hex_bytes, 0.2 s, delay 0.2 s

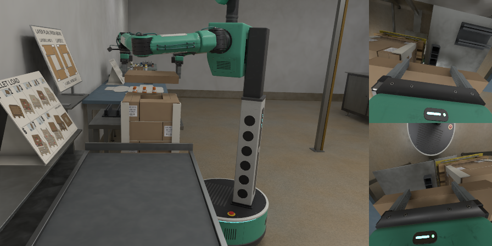R -32 189 1866, 1 100 1, 11 1 -99, 110. L -358 189 1829, -1 100 -1, -11 0 99, 110. Base. Camera 1267, 1 26 97, 100 -4 0

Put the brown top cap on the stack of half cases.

8057FB7FF8008008000127FB8057FD80080080000068BAA37FF
